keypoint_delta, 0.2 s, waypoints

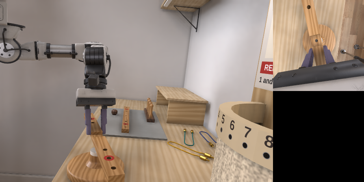R -99 220 571, 13 93 -33, -94 1 -35, 31. Base. Camera 331, 1 16 99, 100 -9 0

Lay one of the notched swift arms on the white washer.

R500505500490500496510500504 B500500500
